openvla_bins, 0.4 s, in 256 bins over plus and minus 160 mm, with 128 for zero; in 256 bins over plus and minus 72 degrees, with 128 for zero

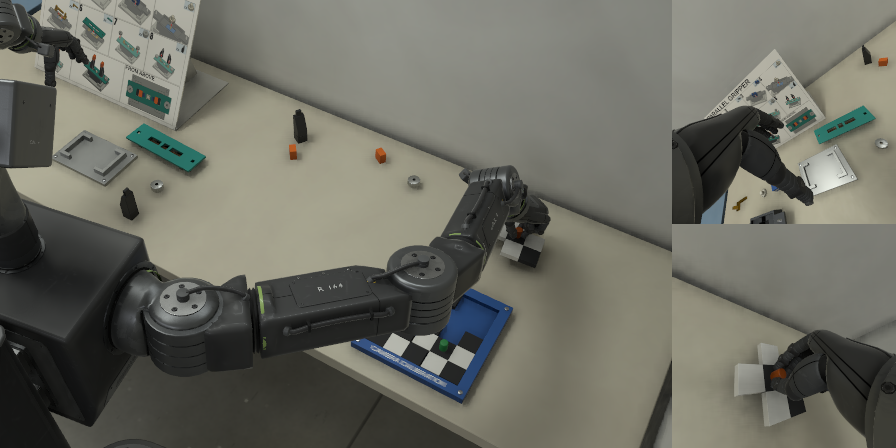R 334 14 1395, 0 66 76, 88 -36 31, 6, tips 13 30 104, 20 50 105, 4 47 105, -8 34 53, -17 33 47. L -482 -267 1360, 0 66 75, -37 70 -61, 81, tips 13 10 103, 18 -89 104, 3 -90 105, -11 -90 102, -24 -88 86. Base. Camera 1110, 0 -66 -75

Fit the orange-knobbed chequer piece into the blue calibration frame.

128 128 128 128 128 128 0 128 129 127 128 127 127 128 127 127 128 128 126 127 128 126 128 128 128 128 128 128 255 128 128 128 128 128 128 128 128 128 128 128 128 128 128 128 128 128 128
